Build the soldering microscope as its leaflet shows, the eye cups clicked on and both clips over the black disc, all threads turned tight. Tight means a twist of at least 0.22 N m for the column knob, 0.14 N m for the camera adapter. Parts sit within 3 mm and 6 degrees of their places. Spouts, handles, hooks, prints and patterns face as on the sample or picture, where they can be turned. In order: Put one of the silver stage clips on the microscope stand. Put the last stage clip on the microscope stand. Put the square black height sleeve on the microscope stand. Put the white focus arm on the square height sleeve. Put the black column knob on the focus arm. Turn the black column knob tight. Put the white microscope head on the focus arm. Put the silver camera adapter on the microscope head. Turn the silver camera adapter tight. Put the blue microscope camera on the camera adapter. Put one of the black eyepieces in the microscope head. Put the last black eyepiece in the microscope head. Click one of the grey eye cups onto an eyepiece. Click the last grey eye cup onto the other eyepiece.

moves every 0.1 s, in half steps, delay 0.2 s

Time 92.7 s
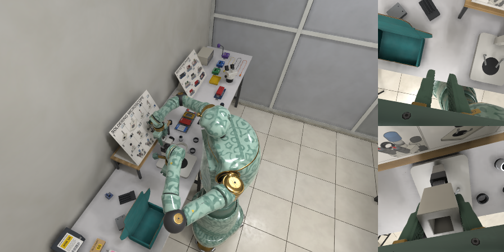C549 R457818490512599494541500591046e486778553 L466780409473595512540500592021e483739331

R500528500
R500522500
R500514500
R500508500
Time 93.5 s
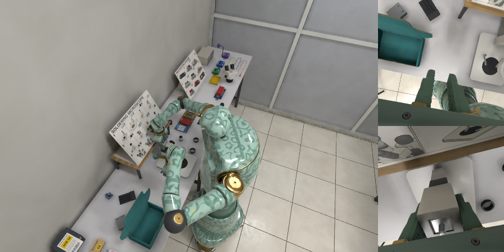C549 R457828490513599494541500591046e489784553 L466780409473595512540500592021e483739331

hold
hold
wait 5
R500500500500500500514
hold
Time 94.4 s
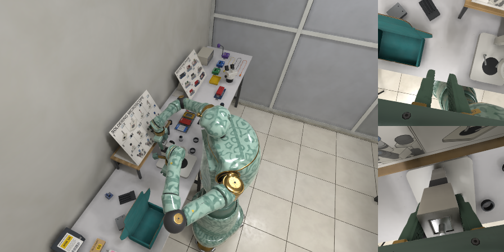C549 R457828490513599494542500591046e489784553 L466780409473595512540500592021e483739331

hold
R502498500
R502496500
R500484500
R498466500
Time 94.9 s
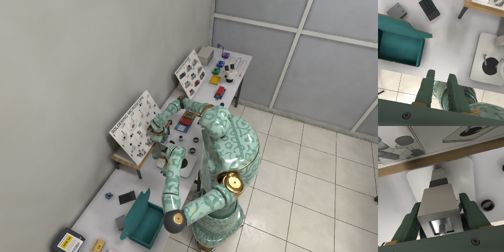C549 R457828490513599494542500591060e489784553 L466780409473595512540500592021e483739331

R496436501
R496414503502502500497
R498414504502506500500
R501424506500510500500
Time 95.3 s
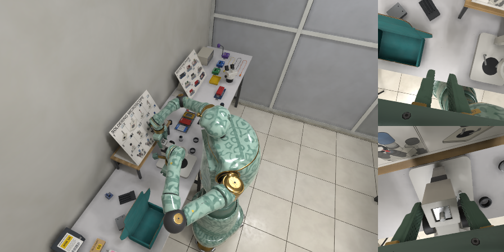C549 R456821490512599494541500591060e487780553 L466780409473595512540500592021e483739331

R508442519500512502500
R516460536502514502500
R527478560502514500500
R536494581500516500500
